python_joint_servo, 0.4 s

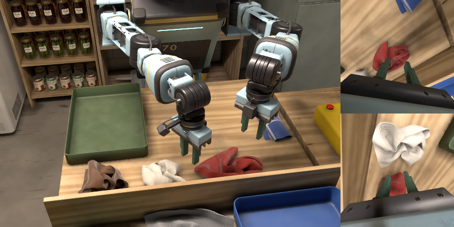R joints 125 -13 -97 10 98 -94 -99, 678 -52 98, 0 -1 -100, -84 -54 1, 35. L joints 126 14 -84 53 91 -100 -11, 650 134 142, -1 0 -100, 77 64 -1, 40. Torso joints 368. Base. Camera 1397 -199 832, -78 10 -62, 14 99 -1
right.servo_j([2.178, -0.230, -1.685, 0.183, 1.715, -1.636, -1.731])
right.gripper.move(0.035)
left.servo_j([2.200, 0.244, -1.465, 0.923, 1.585, -1.744, -0.187])
left.gripper.move(0.040)
torso.move(0.368)
base.move(0.000, 0.000, 0.000)

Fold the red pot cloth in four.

right.servo_j([2.158, -0.129, -1.696, 0.485, 1.713, -1.575, -1.687])
right.gripper.move(0.034)
